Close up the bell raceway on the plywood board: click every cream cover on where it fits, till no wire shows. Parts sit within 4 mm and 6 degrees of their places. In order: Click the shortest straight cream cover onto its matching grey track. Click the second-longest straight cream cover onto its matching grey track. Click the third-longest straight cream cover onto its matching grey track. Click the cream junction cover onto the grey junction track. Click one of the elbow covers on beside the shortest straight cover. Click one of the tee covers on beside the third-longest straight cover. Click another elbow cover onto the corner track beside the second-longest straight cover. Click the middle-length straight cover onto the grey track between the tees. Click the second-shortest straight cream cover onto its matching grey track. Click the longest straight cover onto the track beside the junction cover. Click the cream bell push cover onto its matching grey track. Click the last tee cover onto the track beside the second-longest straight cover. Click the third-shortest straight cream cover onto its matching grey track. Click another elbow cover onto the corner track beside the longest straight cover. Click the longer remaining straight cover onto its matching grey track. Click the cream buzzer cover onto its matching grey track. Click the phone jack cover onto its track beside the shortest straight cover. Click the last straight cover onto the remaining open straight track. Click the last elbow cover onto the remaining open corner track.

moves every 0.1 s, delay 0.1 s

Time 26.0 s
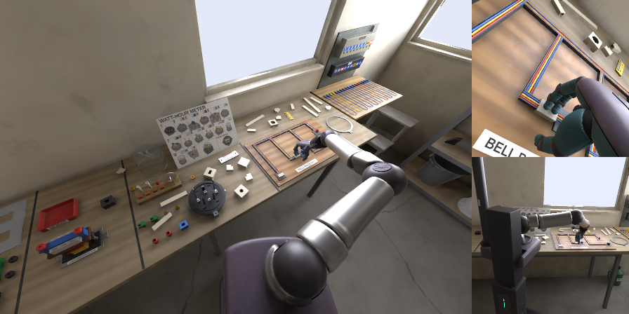C550 R596694416506599490451511587039t515518625i524571625m506573625r490540566l479539559e605604320 E496551

R501487496497500499500i500516502
R500476498501500500500
R499462498507500503500i500502500m500499500
R501456496512500506500i500491499m499493499e517488470
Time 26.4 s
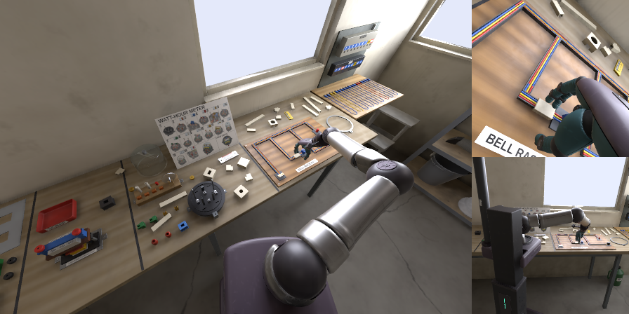C550 R596688414506599490451512586053t515518625i524587627m507584627r490540566l479539559e605600316 E496551

R501466495510500506500i500489498m499492498e515495474
hold
Rm500497499
R499499500
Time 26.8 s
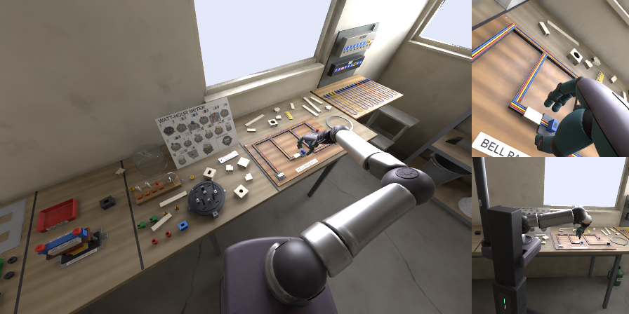C550 R596678414500600500451500587043t515518625i524576625m506576625r490540566l479539559e609596309 E496551

hold
hold
B501497501
B504492504
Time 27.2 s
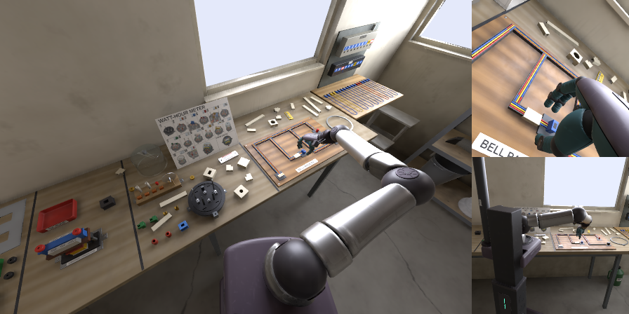C550 R596678414500600500451500587042t515518625i524576625m506576625r490540566l479539559e609596308 E496551

B507485506
B510479508
B512473511
B515468514
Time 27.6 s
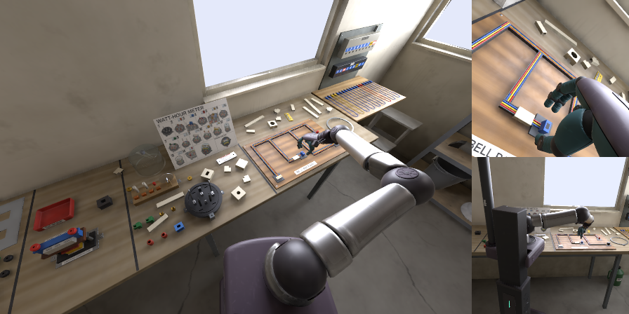C550 R596678414500600500451500587042t515518625i524576625m506576625r490540566l479539559e608596308 E496551

B517463516
B519458517
B521453519
B524450521
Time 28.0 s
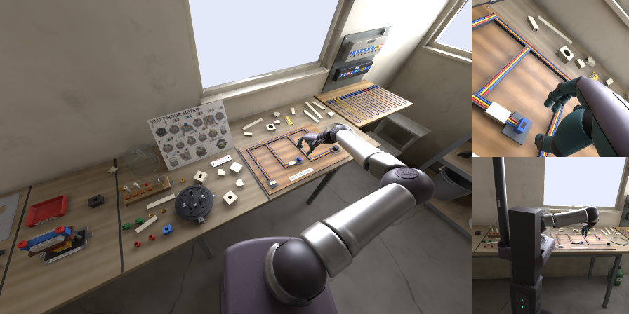C550 R596678414500600500451500587042t515518625i524576625m506576625r490540566l479539559e608596307 E496551

B526447523
B527443524
B528440525
B529438526
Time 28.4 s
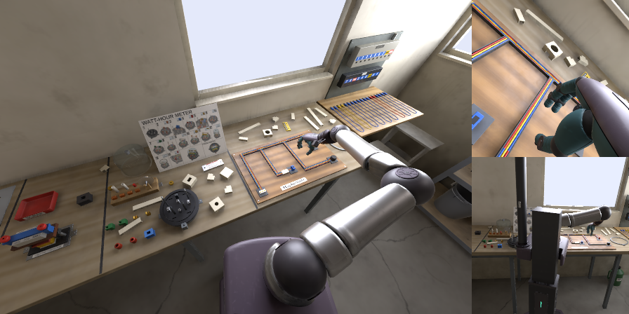C550 R596678414500600500451500587042t515518625i524576625m506576625r490540566l479539559e607596306 E496551

B530437527
B531436528
B531435528
B531435527
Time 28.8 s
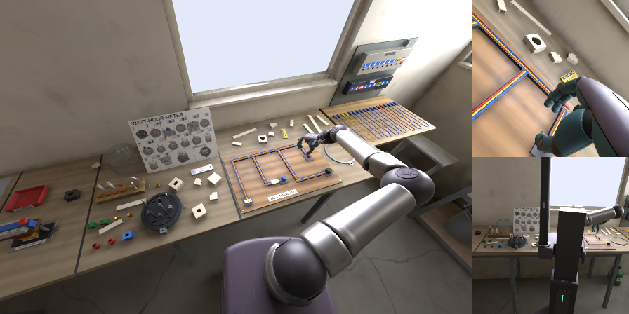C550 R596678414500600500451500587042t515518625i524576625m506576625r490540566l479539559e606596306 E496551

B530436527
B530438527
B529439526
B528441524
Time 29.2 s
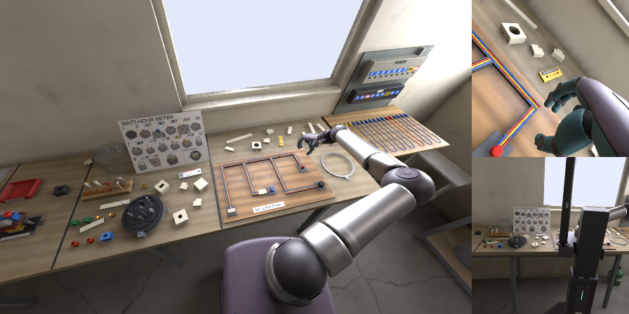C550 R596678414500600500451500587042t515518625i524576625m506576625r490540566l479539559e606596306 E496551

B527444523
B525447523
B523451521
B521455519
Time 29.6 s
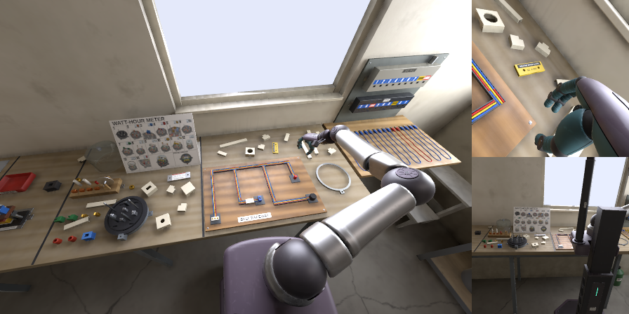C550 R596678413500600500451500587042t515518625i524576625m506576625r490540566l479539559e607596306 E496551

B519460517
B516464515
B514469513
B511475511
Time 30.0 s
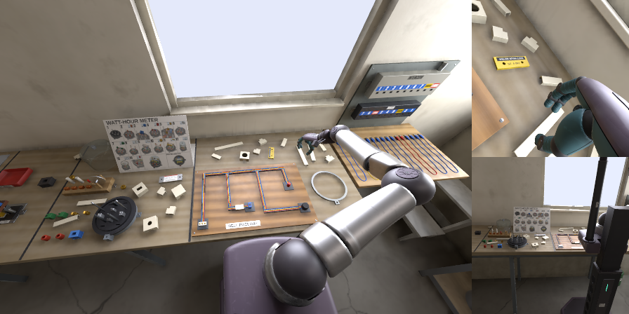C550 R596678413500600500451500587042t515518625i524576625m506576625r490540566l479539559e608596307 E496551

B509481508
B506487505
B503493503
hold
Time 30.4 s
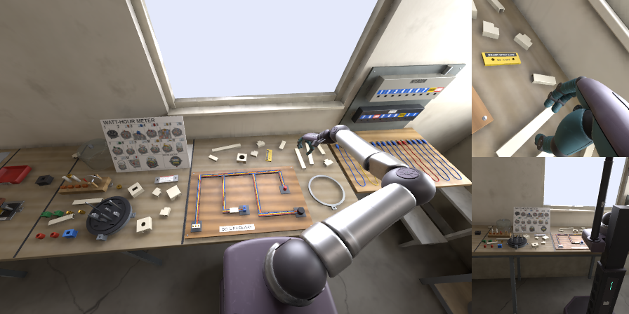C550 R595678413500600500451500587042t515518625i524576625m506576625r490540566l479539559e608596308 E496551

hold
hold
hold
R487499502500501500500
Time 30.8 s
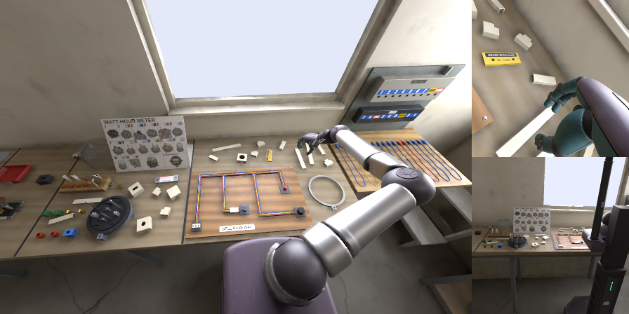C550 R596678414500600500451500587042t515518625i524576625m506576625r490540566l479539559e609596308 E496551

R473499505
R454499509500502500500
R441499512500504500500
R430499515500504500500
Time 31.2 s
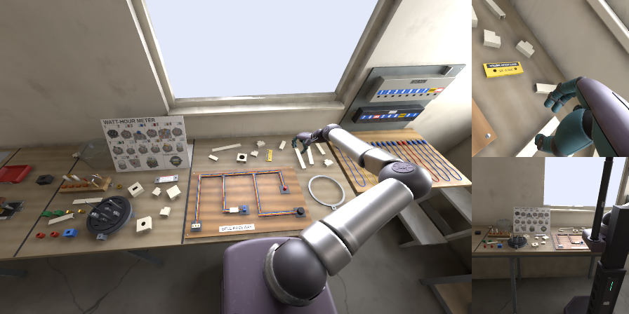C550 R586678416500600500452500588042t515518625i524576625m506575625r490540566l479539559e607594311 E496551

R425499516500505500500
R422499516501505500500
R421498516501505499500e450475537
R421498516501505499500e443477537
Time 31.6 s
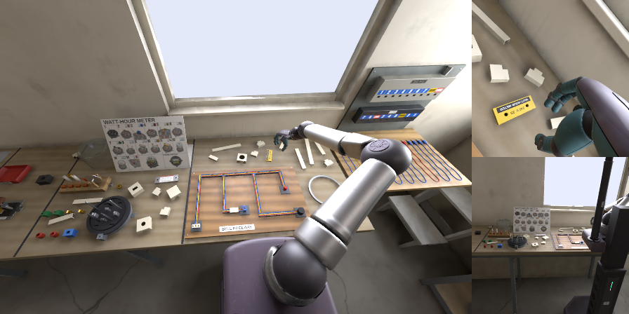C550 R560678422500600500458500591042t515518625i524576625m506575625r490540566l479539559e595584322 E496551

R421499516500504500500e437479535
R421499517500505500500e431482533
R422499517501505500500e428487530
R422499517501505500500e426492526
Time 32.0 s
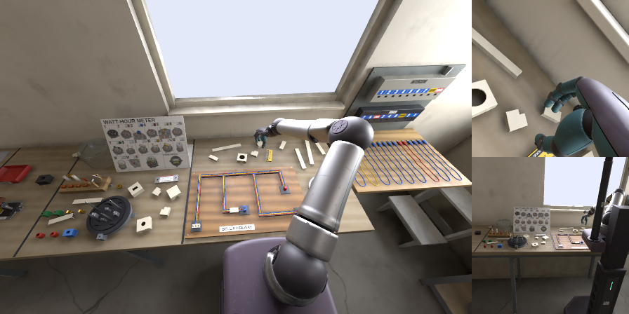C550 R532678428500600499463501593042t515518625i524576625m506575625r490540566l479539559e574576335 E496551

R422501516501505500500
R423505517501505500500
R425510516500504500500
R433518514500504500500
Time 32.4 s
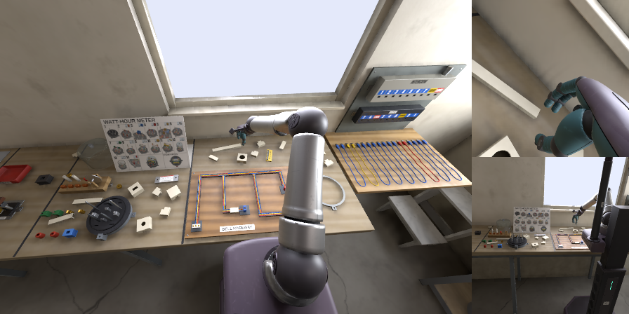C550 R505680435500600500469500595042t515518625i524576625m506575625r490540566l479539559e548575343 E496551

R445525511501504500500
R463529507501503499500
R479528503501502500500
R492519501
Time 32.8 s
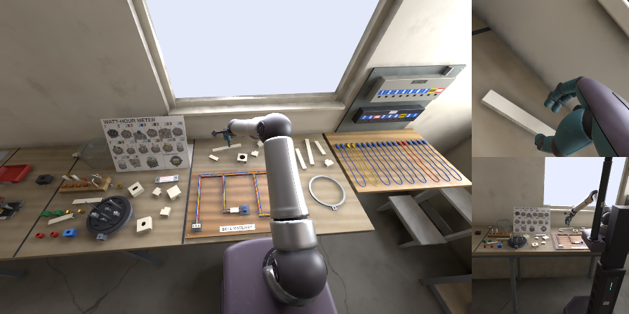C550 R487688439500600500473500596042t515518625i524576625m506575625r490540566l479539559e529583348 E496551

R498510499
hold
hold
R501499499
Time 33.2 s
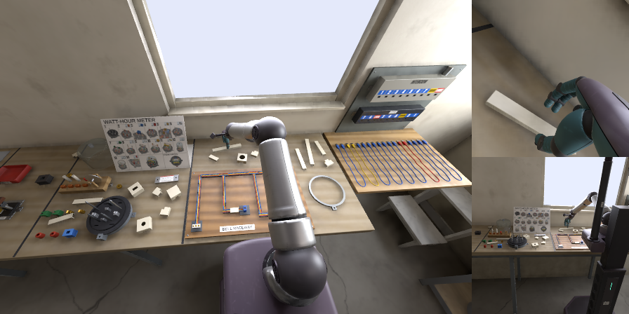C550 R486692439500600500473500596042t515518625i524576625m506575625r490540566l479539559e525587349 E496551

hold
hold
R502499499
R503498499
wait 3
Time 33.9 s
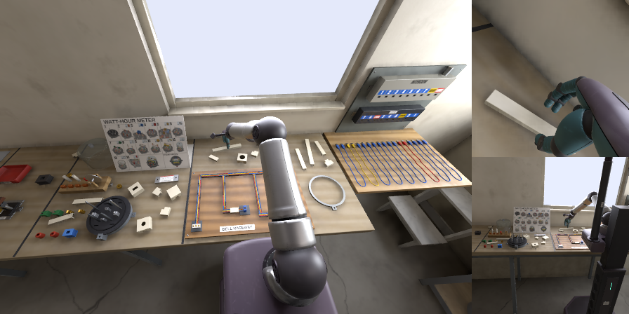C550 R486692439500600500473500596042t515518625i524576625m506575625r490540566l479539559e525587349 E496551

R501509499500501500500t500502500i500498500m500498500
R501519498t500505500i500496500m500495500
R500522498i500496500m500495500
R500517499t500505500i500495500m500495500
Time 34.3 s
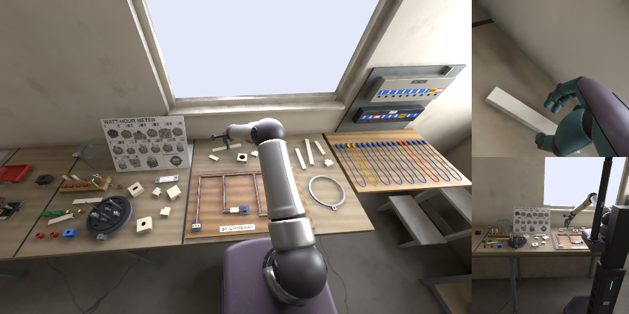C550 R486696439500600500474500597037t515521625i524573625m506572625r490540566l479539559e524589349 E496551

R501510499500500500500t500505500i500496500m500495500
Rt500505500i500496500m500495500
Rt500505500i500496500m500495500
R501499499t500506499i500496500m500495500
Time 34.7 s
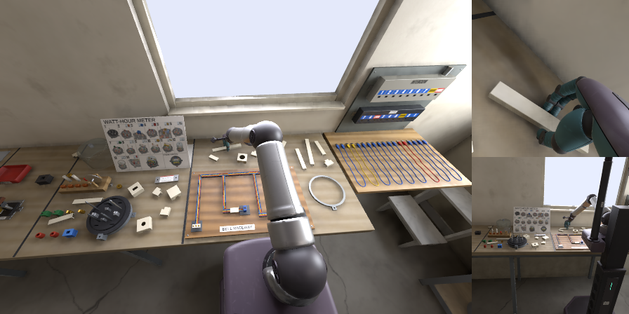C550 R486700439500600500474500597026t515527625i524568625m506566625r490540566l479539559e523592350 E496551

Rt500505500i500496500m500495500
Rt499500500i500496500m500500499
R501498499i500495500m500500499
R501495499500501500500t500509497i500497499m500495498r500500499
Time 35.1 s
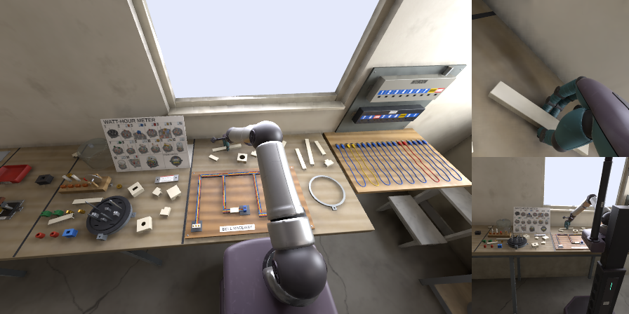C550 R486700439500600500474500597022t515528625i524564626m506564625r490540566l479539559e523592350 E496551

R502485498500503500500t502519494i499495498m500491497r500500497l500500498
R503475494501507500500t503525491i498493497m499488496l501500497
R507468482502515500500t503523493i498491497r500500497
R514467468502524500500t502521493r500500497l501501497
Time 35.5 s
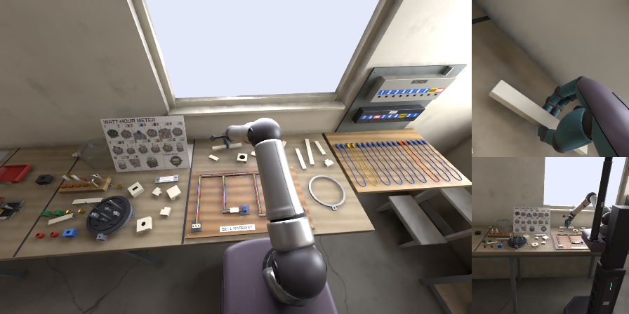C550 R486695438500600500479500598018t516531624i523564625m506564625r490540563l479539557e522588348 E496551

R523472452503532500500i499490497r500500497e427454452
R530478442504537499500r500500497l500500498
R534484435504539499500r500500497l500500498
R536489433505541498500
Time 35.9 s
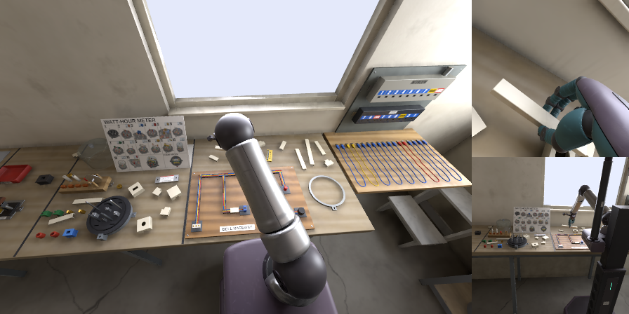C550 R494687421501600503517497599018t516531624i523564625m506563625r490540560l479540554e499573334 E496551

R537493431504542498500t501521493r500501497l500501498
R537496430504542497500
R536498429503542497500
R536499428503542496500r499501499l500501499
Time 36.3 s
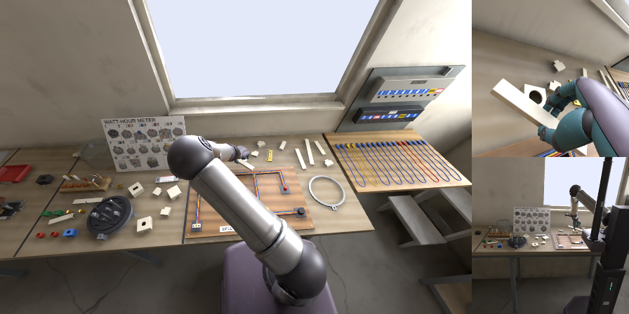C550 R506684398505600507562491578018t516531624i523564625m506563625r491541557l479541552e475572313 E496551

R535500429502541496500
R535501430501541496500e485504475
R532504435501538496500m500488495r500502499e491504485
R528508443500534496500
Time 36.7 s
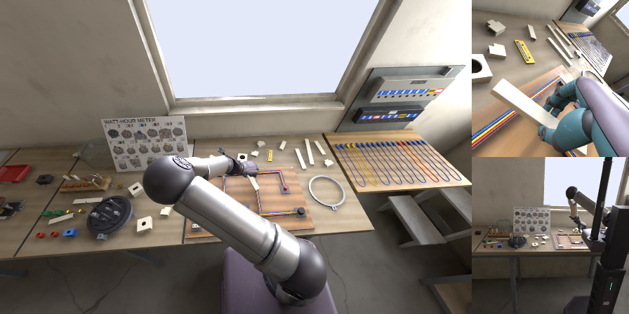C550 R518684374512599506591487539018t516531624i523564625m506563625r490541557l478541551e466574300 E496551

R521515457499527496500
R514520472499520497500
R508517485499512498500
hold
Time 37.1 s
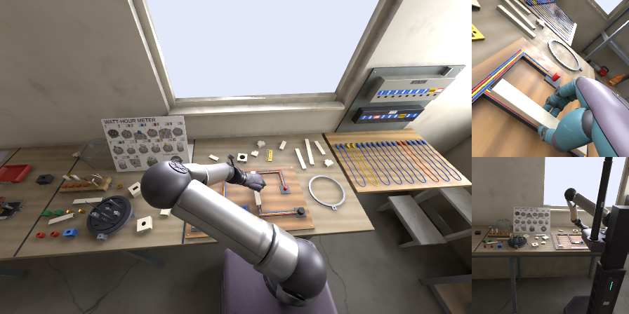C550 R525689360517598502598483509018t516531624i523564625m506563625r490543556l478541551e464577300 E496551

hold
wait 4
R500500499
Rt500520493
hold
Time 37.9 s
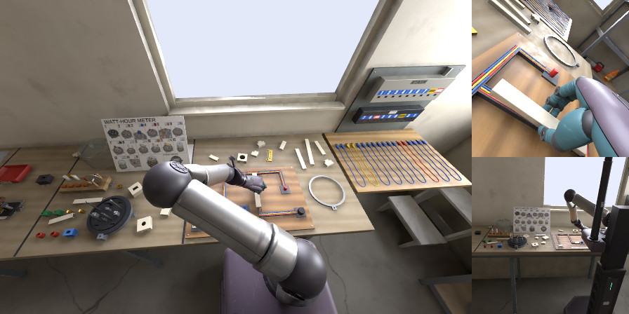C550 R525691359518598501598482507018t516531624i523564625m506563625r490543556l478541551e463579301 E496551

R501500499
hold
hold
hold
R500504499498500499500
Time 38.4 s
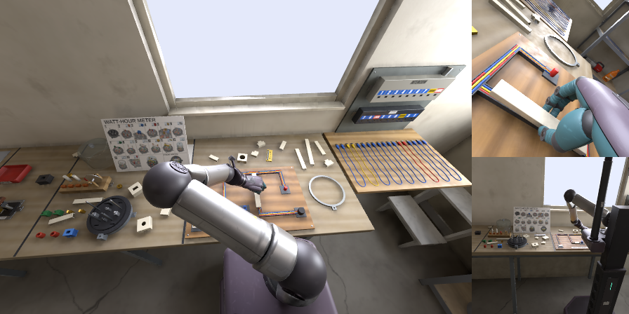C550 R525691359518598501598482507018t515531624i523564625m506564625r490543556l478541551e463579301 E496551

R500508499496499498500
R501510499
R502507500
R503504499
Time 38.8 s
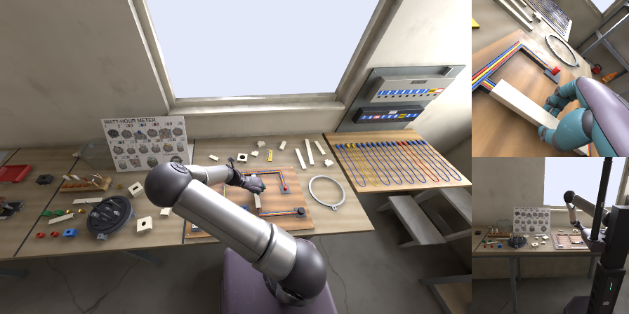C550 R525694359520598497598481508018t515531624i523564625m506564625r490543556l478541551e463582302 E496551

R504501499
R505500499
R506500500
R506500500500500504500
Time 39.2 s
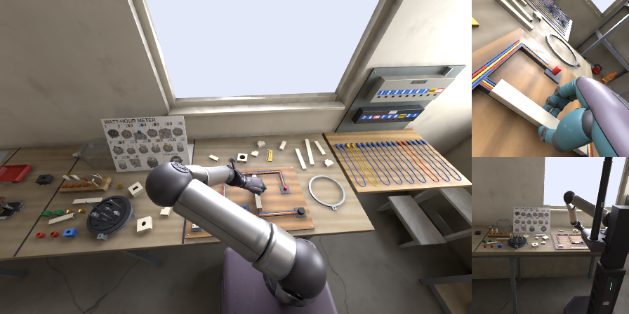C550 R526695359520598497598481508018t515531624i523564625m506564625r490543556l478541551e463583303 E496551

R505500500499500508500
R504501499499500511500
R504504499499500512500
R503507499500500510500
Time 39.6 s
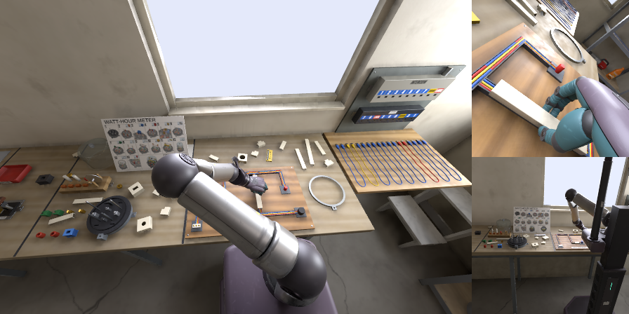C550 R527695359510599496599490508018t515530624i523564625m506563625r490543556l478541551e466579306 E496551

R502508499500500507500
R501506499
hold
hold
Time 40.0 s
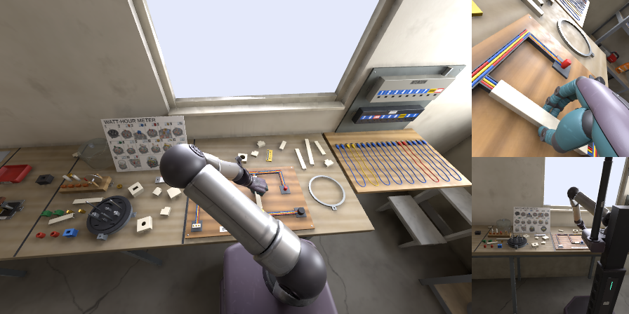C550 R527697359503600496600498508018t515530624i523564625m506563625r490543556l478541551e471576311 E496551

R500503499t502526490i499489496m499485493
R500504499t504540481i498481493m499478489r500500501
R500506499t506546475i497478491m498475486
R500509499t506546474m500475486r499500500
R500512498r500500499
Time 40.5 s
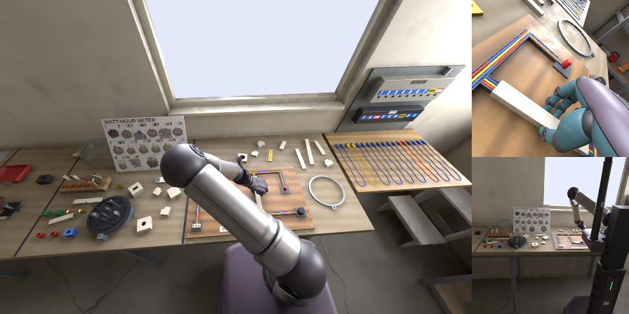C550 R527697360502600496600498508017t514531624i524563625m504562624r490543557l478542551e471576311 E496551

R500514499t507547472i497478490m499477488
hold
R500514499
hold
hold
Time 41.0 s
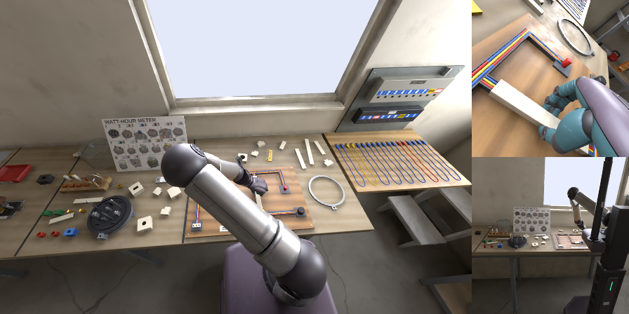C550 R527698360502600497600498508017t515531624i525563624m506563624r490543556l478541551e471576312 E496551

hold
R500514499
R500515499
R500516499
R500517499
R500518499
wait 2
R500509499t505537483i496483494m499482492
R500501499t501513496i498494498m500493498
R500499499t500499500i500501500m500501500
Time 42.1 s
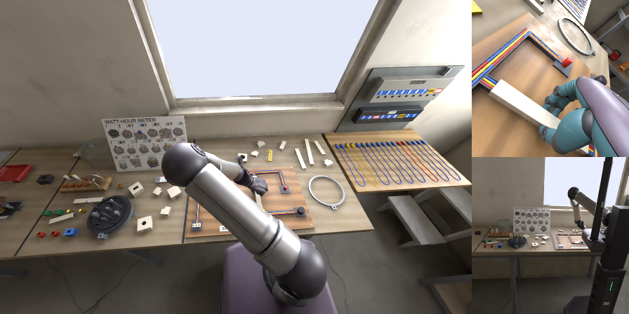C550 R527698360501600497600499508017t515531623i525563624m506563624r490543556l478541551e471576312 E496551

R500498499t500497500i501503500m501503500
R500492499t500496500i501505500m500505500
R501486499t500486500i500514500m500514500r500500503l500499501
R501483499m500512500r500499504l500498505
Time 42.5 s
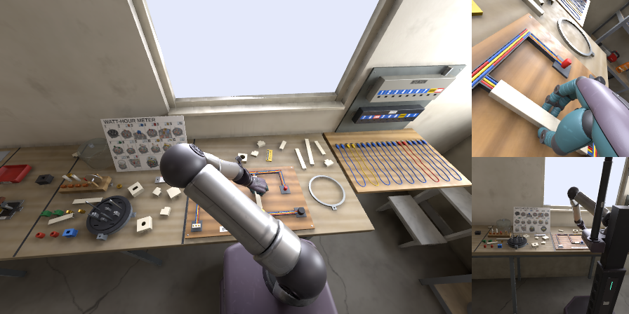C550 R527697359502600496600498508024t515527624i525566624m506566625r490543556l478541551e471575310 E496551

R500485498500500501500t500492501i499507501m500507501r500498507l500499504
R495490499501500505500r500499504l500499503
R489495498501500510500r500501503l500500502
R485498498502500513500t500501500i499499500r500500502
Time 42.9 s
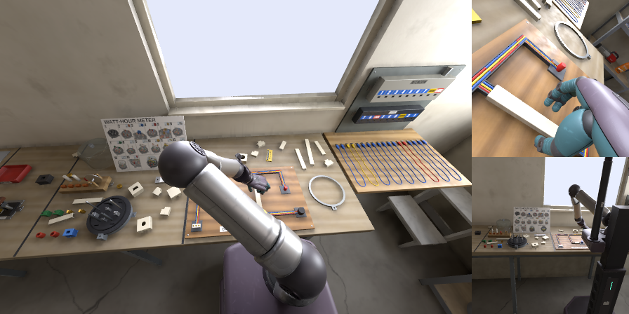C550 R526692359501600497600500509046t515516624i524577625m506577625r490541562l478540555e473570308 E496551

R485498498502500514500l501500502
R489499499501500510500
R495499499r500500502l501500502
R499500499500500502500r500500502
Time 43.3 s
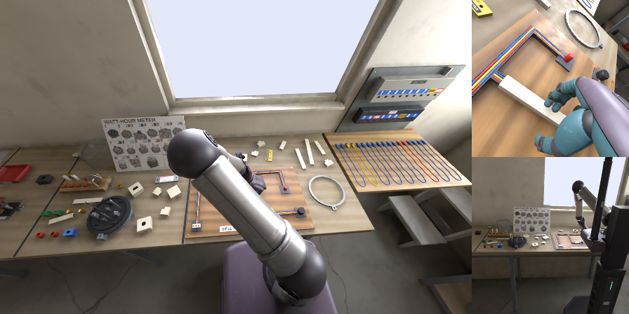C550 R521691359486599499599514509044t515517625i524576625m506576626r490541564l479540557e479563309 E496551

Rr500499501
Rr500499501l500499501
hold
R501503499
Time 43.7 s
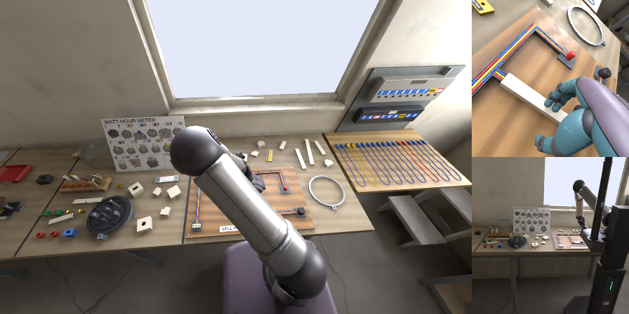C550 R520691359484599499598516509044t515517624i524576625m506576626r490540566l479539559e480562310 E496551

R501506499
R501510499
R501512499
R500514498
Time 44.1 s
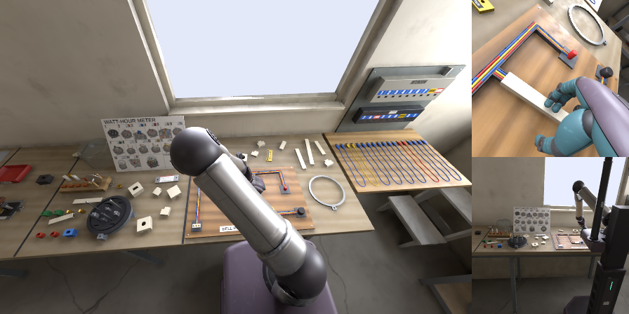C550 R520693359484599499598516508043t515517624i523575625m506575625r490540566l479539560e480564311 E496551

R499517498m501502500
R498517498i501503501m501504501
Ri501505502
Ri501507503m501507503
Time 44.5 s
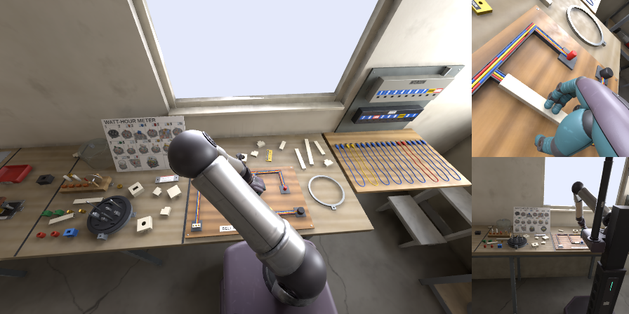C550 R521694360487599500599513508040t515517624i523572623m506572623r490540566l479539560e478566312 E496551

Ri501508503m501508503
Ri501509504m501509503
R497513499t500501500m501509503
R497505499
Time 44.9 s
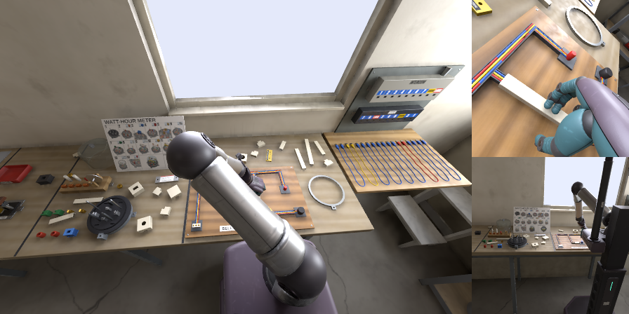C550 R521694360487599500599513508040t515517624i523572624m506573624r490540566l479539560e477566311 E496551

R498495499i501510503m501509503
R501485501
R509477505499500502500i501507501
R525476516i500498499m499497499
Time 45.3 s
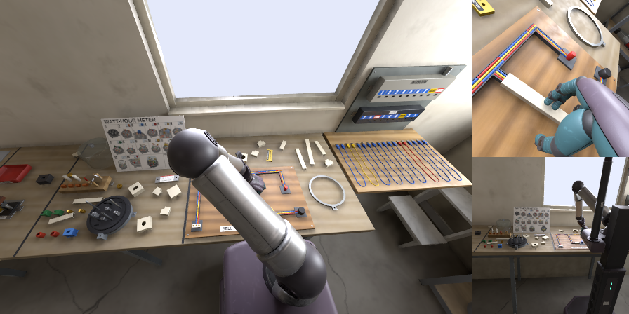C550 R521690359485599499599515509049t515518624i524581627m507582627r490540566l479539560e479563309 E496551

R540482528500500499500i499494498m499494498e525493522
R553491539500500498500e528504535
R561496545500501497500e529511540
R564499546501501496500e530516541
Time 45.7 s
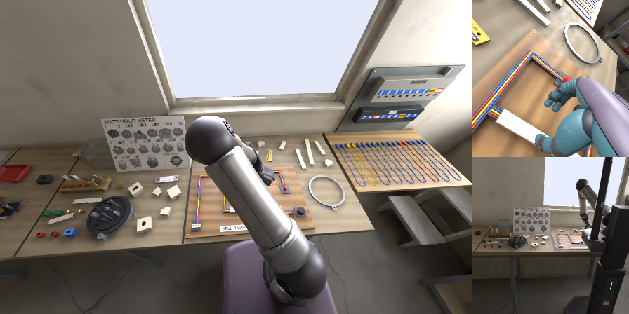C550 R534685370487599498599513508043t515518624i523576625m506576625r490540566l479539560e487560315 E496551

R565499547501501496500
R565500546501500496500
R565500547501500496500
R564500547501501496500
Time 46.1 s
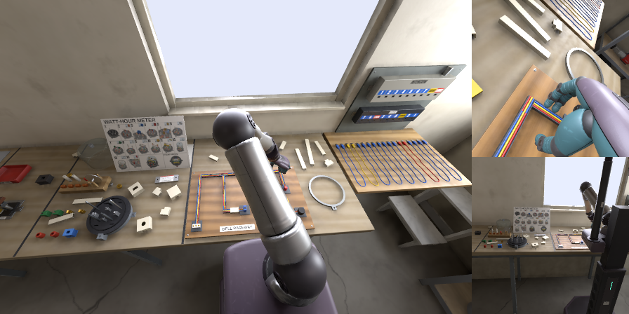C550 R557685386491600499599509508043t515518624i523576625m506576625r490540566l479539560e499566329 E496551

R564500547501501496500
R564500547501501496500
R563501546
R558505542501500497500
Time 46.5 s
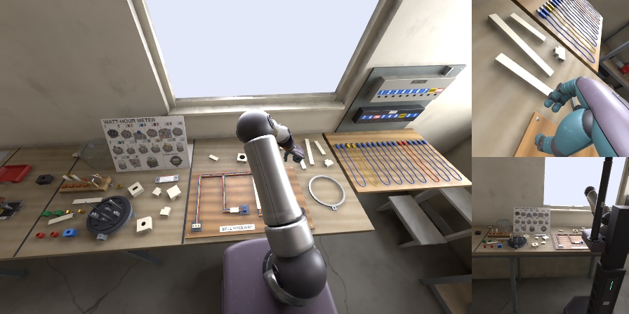C550 R580685403496600499600504507043t515518624i523576625m506576625r490540566l479539560e512575341 E496551

R550510536501500497500
R536517526501500497500
R523521517
R511516507
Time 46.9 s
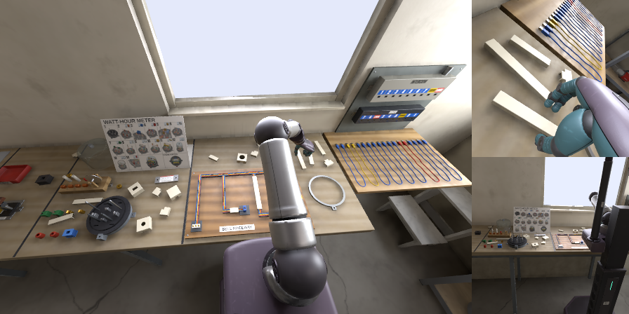C550 R596689415499600499600501506043t515518624i523576625m506576625r490540566l479539560e526587349 E496551

R504508502
hold
hold
hold
R500510499t500504500i500495500m500495500
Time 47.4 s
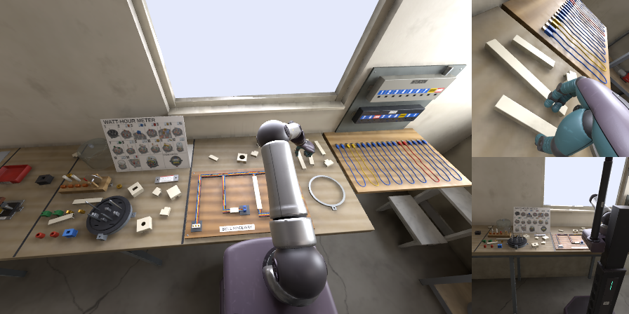C550 R598692417499600500600501506043t515518624i523576625m506576625r490540566l479539560e529592351 E496551

R500518499500500499500
R500522499t500504500i500495500m500495500
R500517500t500504500i500495500m500495500
R500510499t500504500i500495500m500495500
